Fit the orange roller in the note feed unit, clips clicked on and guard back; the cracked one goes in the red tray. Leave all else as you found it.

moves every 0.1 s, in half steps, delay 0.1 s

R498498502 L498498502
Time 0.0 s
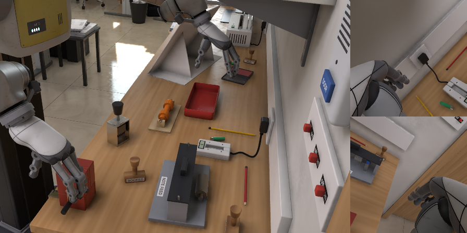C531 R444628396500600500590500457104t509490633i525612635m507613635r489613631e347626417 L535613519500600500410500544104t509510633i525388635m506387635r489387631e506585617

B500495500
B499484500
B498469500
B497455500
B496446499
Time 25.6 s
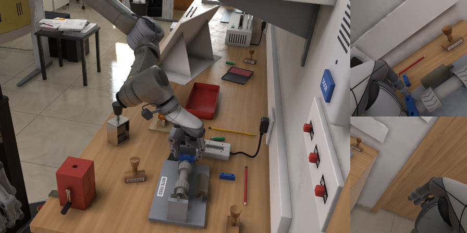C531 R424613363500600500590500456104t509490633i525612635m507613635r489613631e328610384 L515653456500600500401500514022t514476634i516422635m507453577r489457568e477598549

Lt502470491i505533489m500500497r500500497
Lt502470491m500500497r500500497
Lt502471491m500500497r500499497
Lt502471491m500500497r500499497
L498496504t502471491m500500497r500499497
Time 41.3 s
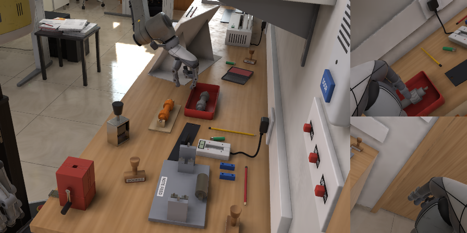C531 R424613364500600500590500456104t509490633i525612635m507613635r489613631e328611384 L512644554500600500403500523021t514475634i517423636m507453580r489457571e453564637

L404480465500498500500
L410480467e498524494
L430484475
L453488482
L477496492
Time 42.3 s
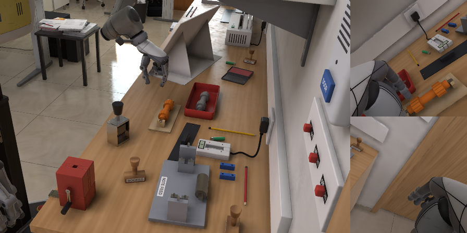C531 R424613364500600500590500456104t509490633i525612635m507613635r489613631e328610384 L487639544500600500402500522021t514475634i517423636m507453580r489457571e451570636

L506508494
L519518487
L534534476
L545546467498498500500
L544552469
L534554476
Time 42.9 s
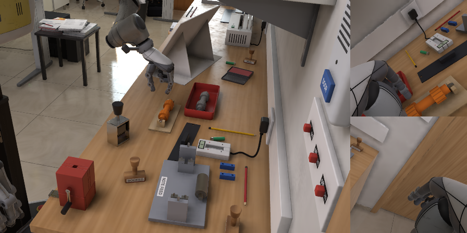C531 R424613364500600500590500456104t509490633i525612635m507613635r489613631e328610384 L495647538500600500402500521021t514475634i517423636m507453580r489457571e455580630

L517554487e504538476
L502554496e497532484
L498544502
L498532504
hold
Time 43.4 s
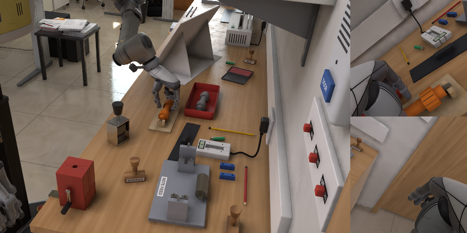C531 R424613364500600500590500456104t509490633i525612635m507613635r489613631e328610384 L499659536500600500402500521021t514475634i517423636m507453580r489457571e454587626

L498504500
hold
Lt501496500i500505500
Lt501493500i500508500
Lt502490500i500508500
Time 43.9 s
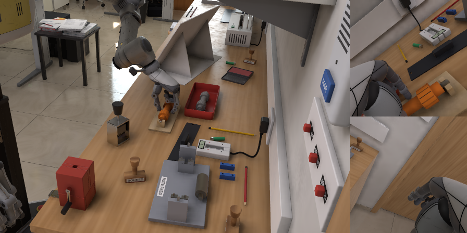C531 R424613364500600500590500456104t509490633i525612635m507613635r489613631e328610384 L499661536500600500402500521019t514474634i517424636m507453580r489457571e454588626

Lt501496500i500507500
Lt501496500i500506500
Li500504499
Lt501492498i501508497m500500499r500500498
Lt501487496i502513495m500500496r500500497
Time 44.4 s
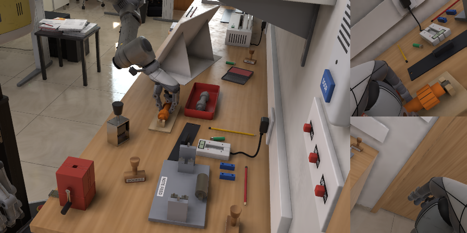C531 R424613364500600500590500456104t509490633i525612635m507613635r489613631e328610384 L499661536500600500402500521008t516467635i516433636m507453580r489457571e454588626

Lt501485495i502514495r500500497
Lt501485495i502514495m500500497r500500497
Lt501485496i502514496m500500497r500500497
Lt501485496m500500497r500500497
Lt501485496m500500497r500499497
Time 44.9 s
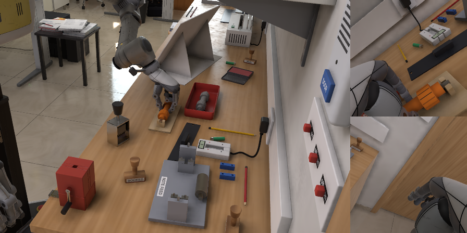C531 R424613364500600500590500456104t509490633i525612635m507613635r489613631e328610384 L499661536500600500402500521007t516466634i517434635m507453575r489457566e454588626

L500490502t501485495m500500497r500499497
L500478502t501485495m500500497r500499497
L498462498t501485495m500500497r500499497
L499448492t501486496m500500497
L502448472t501486496m500499498r500499499
